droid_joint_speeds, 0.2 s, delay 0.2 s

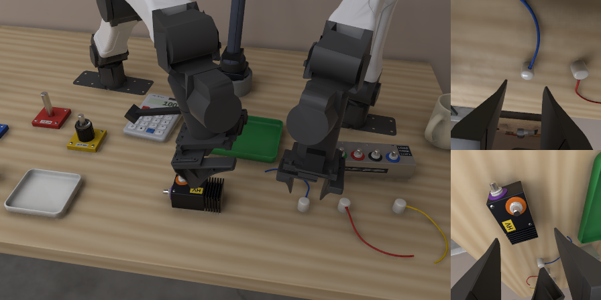R joints 44 45 50 77 76 -46, 379 27 878, -9 25 -96, -100 -3 8, 75. L joints 15 4 116 43 93 13, 357 219 850, 29 -2 -96, 4 100 -1, 50. Camera 875 193 1385, -73 -17 -67, -24 97 2

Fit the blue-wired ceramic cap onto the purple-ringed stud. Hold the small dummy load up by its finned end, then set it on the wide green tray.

[0.00, 0.00, -0.01, 0.01, 0.00, -0.01, 0.00, 0.00, 0.00, 0.00, 0.00, 0.00, 0.00, 0.33]
